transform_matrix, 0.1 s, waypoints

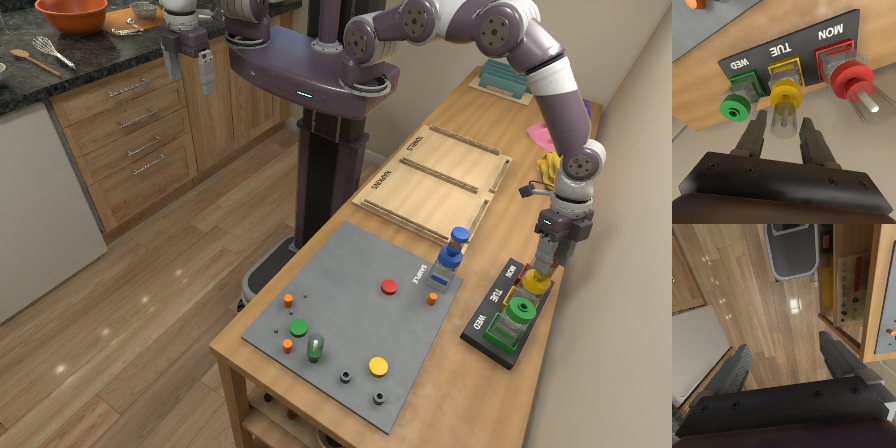R 325 -127 1196, 0 0 -100, 0 100 0, 94. L 216 744 1055, 16 23 -96, -82 57 0, 48. Base. Camera 940 590 1641, -65 -31 -69, -52 85 10
right matrix: -1.000 0.000 -0.002 0.325 0.000 1.000 -0.001 -0.127 0.002 -0.001 -1.000 1.196; gripper: 0.094
left matrix: -0.551 -0.819 0.159 0.216 -0.786 0.574 0.230 0.744 -0.279 0.002 -0.960 1.055; gripper: 0.048
base: 0.000 0.000 0.000

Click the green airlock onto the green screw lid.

right matrix: -1.000 0.000 -0.001 0.325 0.000 1.000 0.000 -0.126 0.001 0.000 -1.000 1.196
left matrix: -0.543 -0.823 0.165 0.216 -0.788 0.568 0.239 0.744 -0.291 0.000 -0.957 1.059
